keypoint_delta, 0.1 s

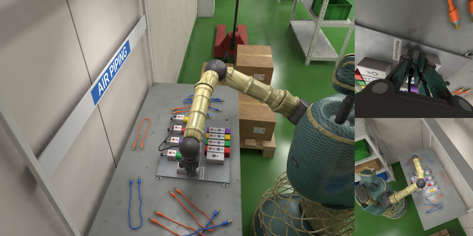R 25 1014 828, 3 95 32, -99 -2 16, 13. Base. Camera 1078, -3 64 77, 100 4 0

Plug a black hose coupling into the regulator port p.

R501518506486502493511503489 B500500500
